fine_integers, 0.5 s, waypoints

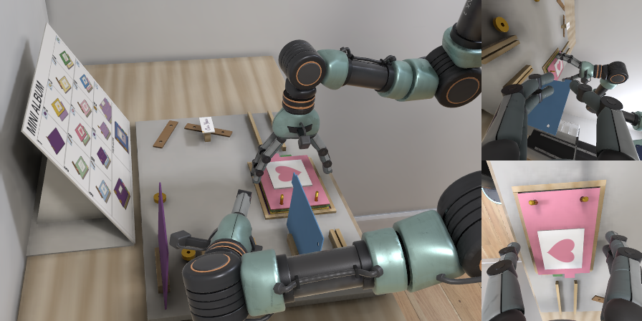R 375 -283 862, -1 0 -100, 100 -1 -1, 126, tips 0 -75 145, 12 74 147, -12 74 146. L 525 -51 960, -31 -89 -34, -21 -29 93, 24, tips 0 21 146, 12 -20 147, -12 -20 146. Base. Camera 669 601 1554, -17 -79 -59, -98 19 3
37538,-28295,86167,-22314,-22039,60,12610,0,-7504,14546,1152,7416,14667,-1151,7358,14641,52548,-5078,95967,18806,-4128,-1556,2375,0,2101,14570,1151,-1976,14696,-1151,-1992,14635,0,0,0

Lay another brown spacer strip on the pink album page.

37547,-28264,87571,-22315,-22024,81,12610,0,-7493,14552,1152,7363,14680,-1152,7301,14651,52556,-5074,95965,18803,-4128,-1555,2348,0,2096,14576,1152,-1963,14701,-1151,-1959,14628,0,-5,1
